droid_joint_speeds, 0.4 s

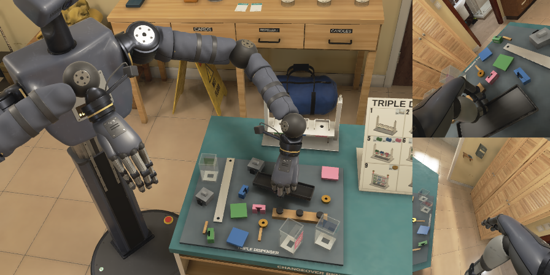R joints 112 30 -79 112 -101 98 -100, 484 -59 445, 0 0 -100, 100 0 0, 96, tips 15 -12 123, 21 106 124, 4 106 125, -13 107 122, -28 104 102. L joints 52 58 -68 78 98 -56 -55, 541 339 58, -5 11 -99, -46 88 12, 0, tips 15 -39 125, 24 -54 126, 6 -54 125, -10 -41 63, -21 -39 57. Torso joints 834. Base. Camera 1115 -274 1123, -60 39 -70, 63 77 -12

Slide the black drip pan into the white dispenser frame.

[0.00, 0.00, 0.00, 0.00, 0.00, 0.00, 0.00, 0.00, 0.000, 0.000, 0.000, 0.000, 0.000, 0.000, 0.000, 0.000, 0.000, 0.000, 0.000, 0.000, 0.000, 0.000, 0.000, 0.02, 0.02, 0.01, 0.04, 0.00, -0.03, 0.03, 1.00, 0.000, -0.005, -0.001, -0.001, 0.006, -0.001, 0.000, 0.006, -0.001, 0.000, 0.000, -0.009, 0.001, 0.000, -0.004, 0.000, 0.000, 0.000, 0.000]
